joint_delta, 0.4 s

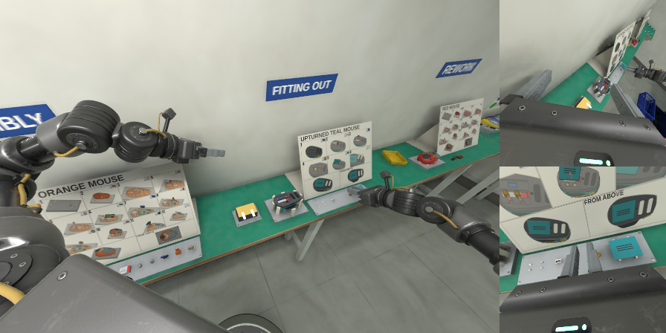R joints 63 38 -76 69 -27 0 -112, 744 -234 72, 62 53 -58, 64 -76 0, 16. L joints 72 76 -51 141 -59 -22 -44, 503 309 321, 77 -37 -52, -31 -93 21, 110. Torso joints 720. Base. Camera 129 29 643, 70 26 -66, 35 -94 0

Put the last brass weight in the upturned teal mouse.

R491482492410525567462500 L500500500501500500501500 B500500500
